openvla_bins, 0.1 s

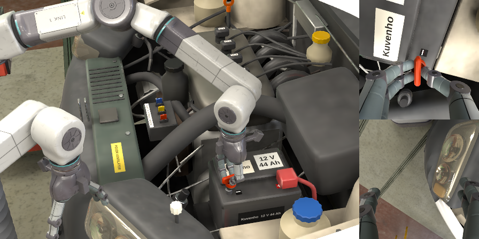R -214 208 1252, 4 79 61, 57 -52 63, 126, tips 0 -75 146, 12 74 147, -12 74 147. L 131 148 1526, 3 76 65, 38 60 -71, 8, tips 0 10 145, 12 -15 147, -12 -14 147. Camera 1851, -4 -79 -61

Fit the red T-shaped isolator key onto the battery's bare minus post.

128 128 128 128 128 128 255 128 128 128 128 128 128 128 128 128 128 130 129 128 128 128 0 128 127 126 128 129 127 128 129 127
